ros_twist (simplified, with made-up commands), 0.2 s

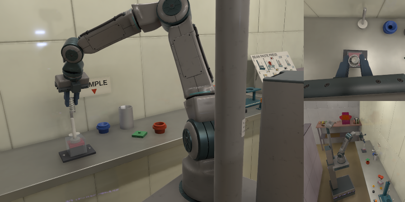R 586 129 221, 46 -6 -88, -14 -99 0, 23. Base. Camera -257 528 423, 69 -69 -24, -72 -70 -6

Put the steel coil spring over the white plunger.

twist: {linear: {x: 0.011, y: 0.022, z: -0.026}, angular: {x: 0.00, y: 0.00, z: 0.00}}
gripper: {position: 0.020}
cmd_vel: {linear: {x: 0.000, y: 0.000}, angular: {z: 0.00}}
